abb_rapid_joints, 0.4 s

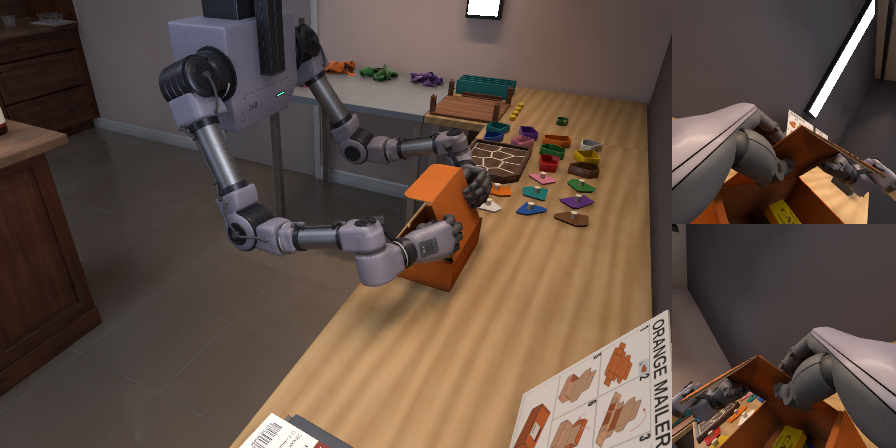R joints 24 7 84 91 -64 -6, 597 -68 983, -11 97 -20, 91 18 37, 3, tips 15 39 123, 21 56 124, 5 57 124, -12 59 121, -31 63 109. L joints 24 10 83 96 -64 -7, 596 91 982, -12 -97 -20, -91 19 -37, 5, tips 15 -39 123, 22 -59 124, 5 -60 124, -12 -61 121, -30 -58 110. Torso joints 439. Base. Camera 851 -1022 1551, -42 75 -51, 88 48 0
T_ROB_R: MoveAbsJ [23.8,7.0,84.4,91.3,-63.6,-5.9], vmax, fine, tool0;
T_ROB_R: g_MoveTo 2.9;
T_ROB_R: Set_thumb [15.5,38.8,122.7];
T_ROB_R: Set_index [21.3,56.4,123.9];
T_ROB_R: Set_middle [5.0,57.1,124.3];
T_ROB_R: Set_ring [-11.8,58.7,121.3];
T_ROB_R: Set_little [-31.3,62.6,109.0];
T_ROB_L: MoveAbsJ [24.3,10.4,82.9,95.6,-64.5,-7.2], vmax, fine, tool0;
T_ROB_L: g_MoveTo 5.5;
T_ROB_L: Set_thumb [14.8,-39.2,122.8];
T_ROB_L: Set_index [21.5,-59.0,124.2];
T_ROB_L: Set_middle [5.0,-60.3,124.4];
T_ROB_L: Set_ring [-12.0,-60.9,121.3];
T_ROB_L: Set_little [-30.4,-58.4,109.7];
Set_torso [438.8];
Set_base [0.0,0.0,0.0];

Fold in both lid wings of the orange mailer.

T_ROB_R: MoveAbsJ [21.6,8.8,80.5,103.3,-68.5,-32.1], vmax, fine, tool0;
T_ROB_R: g_MoveTo 0.0;
T_ROB_R: Set_thumb [16.6,47.5,119.8];
T_ROB_R: Set_index [21.4,51.0,122.0];
T_ROB_R: Set_middle [5.0,50.2,121.3];
T_ROB_R: Set_ring [-11.8,56.8,120.3];
T_ROB_R: Set_little [-31.2,63.1,109.0];
T_ROB_L: MoveAbsJ [22.3,11.9,78.7,106.9,-69.8,-33.2], vmax, fine, tool0;
T_ROB_L: g_MoveTo 0.0;
T_ROB_L: Set_thumb [16.1,-51.1,118.9];
T_ROB_L: Set_index [21.6,-53.7,122.6];
T_ROB_L: Set_middle [5.0,-57.0,123.4];
T_ROB_L: Set_ring [-12.0,-60.0,121.2];
T_ROB_L: Set_little [-30.4,-56.3,108.6];
Set_base [-0.1,0.0,0.0];
